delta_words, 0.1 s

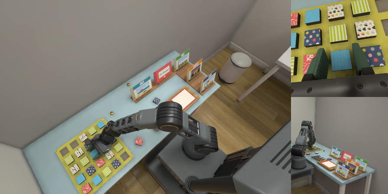R -240 885 154, -61 59 -53, -66 -1 75, 48. Base. Camera 920, 4 86 50, 100 -5 0

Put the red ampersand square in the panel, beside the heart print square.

R right 7 up 18 away 2 ccw 1 open 8
